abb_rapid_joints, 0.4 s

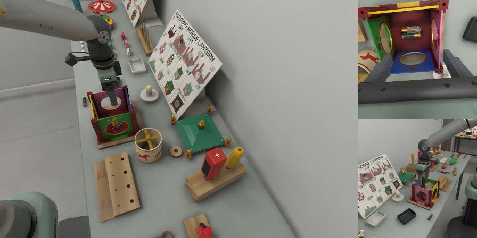R joints 13 23 -43 106 19 58 25, 357 -351 166, 0 0 -100, 100 0 0, 91. Torso joints 442. Base. Camera -187 -355 684, 55 -27 -79, -35 -93 8
MoveAbsJ [12.9,23.3,-43.5,106.3,18.9,57.7,25.5], vmax, fine, tool0;
g_MoveTo 90.9;
Set_torso [442.4];
Set_base [0.0,0.0,0.0];

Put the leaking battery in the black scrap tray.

MoveAbsJ [9.0,18.5,-44.9,112.1,15.7,55.8,28.4], vmax, fine, tool0;
